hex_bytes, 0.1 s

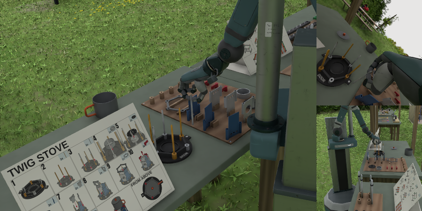R 50 594 1073, -9 99 6, -80 -11 59, 0, tips 18 36 106, 19 53 108, 7 44 66. Base. Camera 737, -5 49 87, 100 10 0

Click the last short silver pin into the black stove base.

8BE7F48227FD80C7A9FFF800800800800800800800800800800800800
